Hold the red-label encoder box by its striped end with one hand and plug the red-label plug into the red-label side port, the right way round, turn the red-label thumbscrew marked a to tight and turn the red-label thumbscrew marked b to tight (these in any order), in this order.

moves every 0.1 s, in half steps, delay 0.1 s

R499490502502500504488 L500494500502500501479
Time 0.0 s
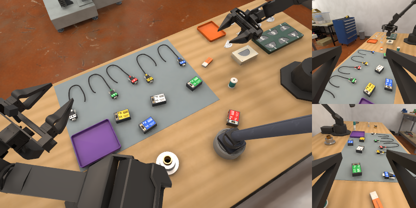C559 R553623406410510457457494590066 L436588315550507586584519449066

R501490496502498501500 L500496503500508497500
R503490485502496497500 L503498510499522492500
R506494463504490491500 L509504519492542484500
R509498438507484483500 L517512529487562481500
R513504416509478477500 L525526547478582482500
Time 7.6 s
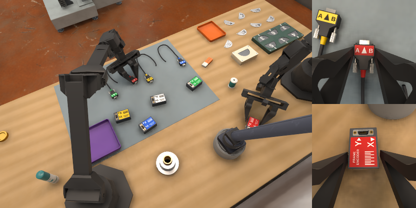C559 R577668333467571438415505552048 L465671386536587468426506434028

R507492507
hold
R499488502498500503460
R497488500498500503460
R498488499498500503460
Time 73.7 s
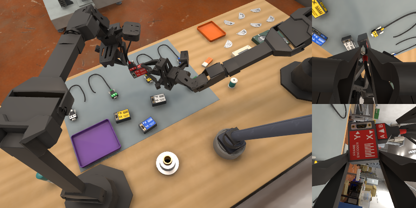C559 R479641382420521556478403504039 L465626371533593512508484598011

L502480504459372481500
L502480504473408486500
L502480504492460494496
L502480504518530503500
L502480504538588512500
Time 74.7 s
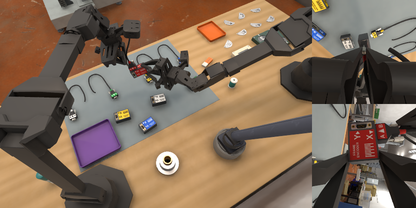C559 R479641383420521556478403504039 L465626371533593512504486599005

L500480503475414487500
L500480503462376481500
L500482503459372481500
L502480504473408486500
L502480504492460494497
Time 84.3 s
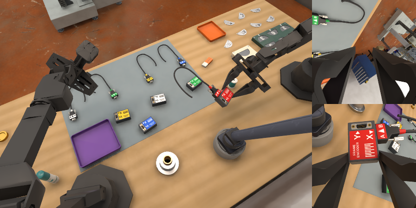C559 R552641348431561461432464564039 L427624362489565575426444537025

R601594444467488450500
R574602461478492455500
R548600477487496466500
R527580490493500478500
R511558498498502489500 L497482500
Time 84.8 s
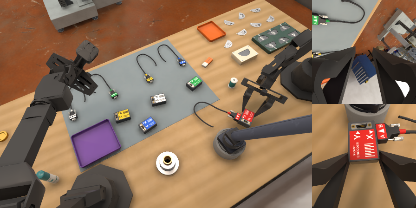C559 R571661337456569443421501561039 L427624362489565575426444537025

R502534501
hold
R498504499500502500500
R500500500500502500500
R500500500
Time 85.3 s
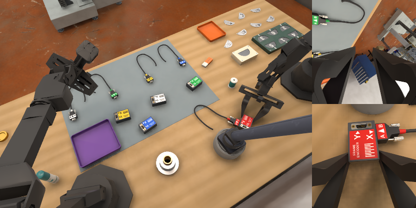C559 R573669337459571443422505562039 L427624362489565575426444537025

R497494498499500502512
R489482495499498504500
R485476494500498507500
R483476493
R483470493
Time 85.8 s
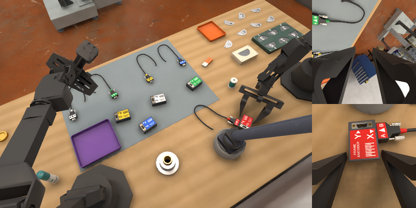C559 R573669337460572443422505562051 L427624362489565575426444537025

R486464495496500509500
R486444495493500510500
R485422497491498513500
R486400500490500518500
R484386506491498523500
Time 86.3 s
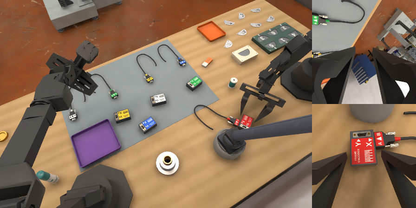C559 R572663336458569441422505562051 L427624362489565575426444537025

R481382509492500526500
R478386514493500527500
R477400516494500525500
R479420512495500521500
R483442510496500517500
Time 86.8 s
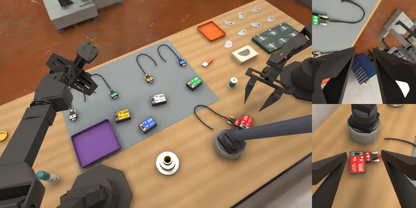C559 R570644338450560438422499562051 L427624362489565575426444537025

R488460504
hold
hold
hold
hold
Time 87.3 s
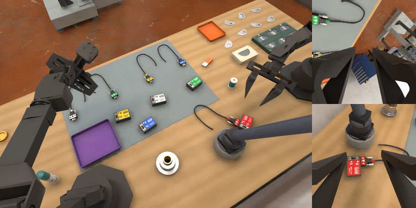C559 R569640340447557437422496562051 L427624362489565575426444537025

hold
hold
hold
hold
hold
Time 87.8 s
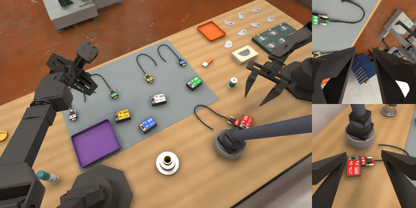C559 R569640340447557437422496562051 L427624362489565575426444537025

hold
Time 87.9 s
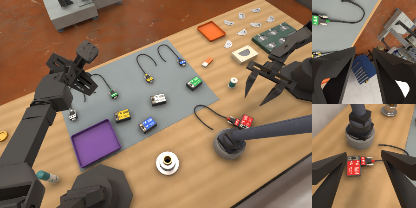C559 R569640340447557437422496562051 L427624362489565575426444537025

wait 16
R493480500
done
